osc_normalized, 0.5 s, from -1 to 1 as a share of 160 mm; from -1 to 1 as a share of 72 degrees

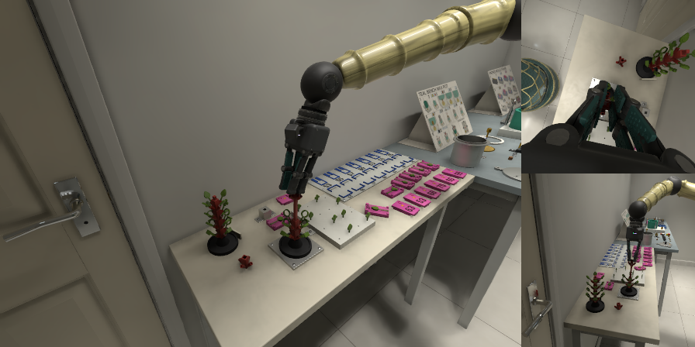R 765 118 210, 2 35 -94, 100 -6 0, 14. Camera 400 473 506, 72 -52 -46, -61 -79 -7

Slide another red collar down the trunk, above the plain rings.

[0.008, 0.002, -0.300, 0.000, 0.000, 0.000, 0.99]
